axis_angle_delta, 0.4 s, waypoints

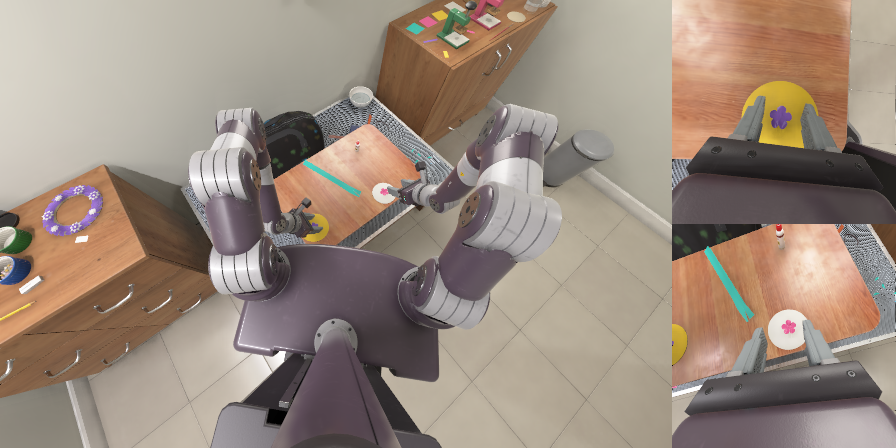R 459 -158 371, 56 43 -71, 61 -79 0, 51. L 306 133 283, 37 -44 -82, -77 -64 0, 51. Camera -1 8 1102, 36 5 -93, 14 -99 0

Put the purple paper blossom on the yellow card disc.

right position: 0.0 0.0 0.0
left position: 0.6 -0.9 6.1
